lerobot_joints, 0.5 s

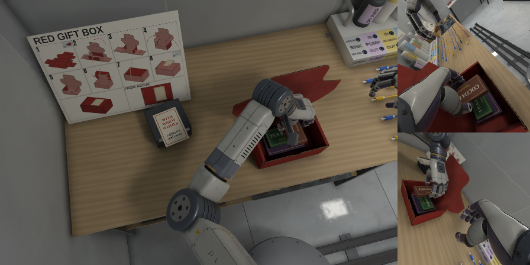R joints 55 72 -54 124 73 -51 13, 504 -222 228, 15 12 -98, 78 60 19, 36, tips 15 21 124, 21 72 125, 3 73 125, -12 73 122, -27 75 109. L joints 51 20 -51 92 73 -79 -35, 518 -7 124, 0 0 -100, -3 100 0, 47, tips 15 -16 124, 21 -78 125, 4 -78 125, -12 -77 122, -27 -74 110. Torso joints 677. Base. Camera 251 338 921, 36 -9 -93, -23 -97 0
{"right_j1.pos": 55.2, "right_j2.pos": 71.9, "right_j3.pos": -54.0, "right_j4.pos": 123.7, "right_j5.pos": 73.3, "right_j6.pos": -50.7, "right_j7.pos": 13.1, "right_grip.pos": 37, "right_thumb_x.pos": 14.8, "right_thumb_y.pos": 21.4, "right_thumb_z.pos": 124.3, "right_index_x.pos": 20.8, "right_index_y.pos": 71.9, "right_index_z.pos": 125.3, "right_middle_x.pos": 3.5, "right_middle_y.pos": 72.6, "right_middle_z.pos": 125.5, "right_ring_x.pos": -12.3, "right_ring_y.pos": 73.4, "right_ring_z.pos": 121.9, "right_little_x.pos": -27.0, "right_little_y.pos": 75.4, "right_little_z.pos": 109.2, "left_j1.pos": 51.0, "left_j2.pos": 20.5, "left_j3.pos": -51.4, "left_j4.pos": 92.1, "left_j5.pos": 73.2, "left_j6.pos": -79.0, "left_j7.pos": -34.6, "left_grip.pos": 49, "left_thumb_x.pos": 15.3, "left_thumb_y.pos": -15.6, "left_thumb_z.pos": 124.3, "left_index_x.pos": 20.6, "left_index_y.pos": -77.6, "left_index_z.pos": 125.4, "left_middle_x.pos": 3.6, "left_middle_y.pos": -77.6, "left_middle_z.pos": 125.1, "left_ring_x.pos": -12.4, "left_ring_y.pos": -77.2, "left_ring_z.pos": 121.5, "left_little_x.pos": -27.3, "left_little_y.pos": -74.4, "left_little_z.pos": 109.6, "t1.pos": 677.4, "forward.pos": 0.0, "left.pos": 0.0, "turn_left.pos": 0.0}

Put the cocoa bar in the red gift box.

{"right_j1.pos": 55.2, "right_j2.pos": 71.9, "right_j3.pos": -54.0, "right_j4.pos": 123.7, "right_j5.pos": 73.3, "right_j6.pos": -50.6, "right_j7.pos": 13.1, "right_grip.pos": 37, "right_thumb_x.pos": 15.0, "right_thumb_y.pos": 21.6, "right_thumb_z.pos": 124.7, "right_index_x.pos": 21.3, "right_index_y.pos": 72.1, "right_index_z.pos": 125.4, "right_middle_x.pos": 3.4, "right_middle_y.pos": 72.7, "right_middle_z.pos": 125.5, "right_ring_x.pos": -12.3, "right_ring_y.pos": 73.3, "right_ring_z.pos": 121.9, "right_little_x.pos": -27.1, "right_little_y.pos": 75.2, "right_little_z.pos": 109.2, "left_j1.pos": 46.5, "left_j2.pos": 19.8, "left_j3.pos": -53.2, "left_j4.pos": 86.7, "left_j5.pos": 70.9, "left_j6.pos": -73.5, "left_j7.pos": -40.7, "left_grip.pos": 33, "left_thumb_x.pos": 14.9, "left_thumb_y.pos": -33.6, "left_thumb_z.pos": 121.3, "left_index_x.pos": 21.2, "left_index_y.pos": -67.6, "left_index_z.pos": 123.5, "left_middle_x.pos": 3.8, "left_middle_y.pos": -72.8, "left_middle_z.pos": 124.1, "left_ring_x.pos": -12.2, "left_ring_y.pos": -74.3, "left_ring_z.pos": 121.1, "left_little_x.pos": -27.4, "left_little_y.pos": -74.2, "left_little_z.pos": 109.6, "t1.pos": 677.5, "forward.pos": 0.0, "left.pos": 0.0, "turn_left.pos": 0.0}
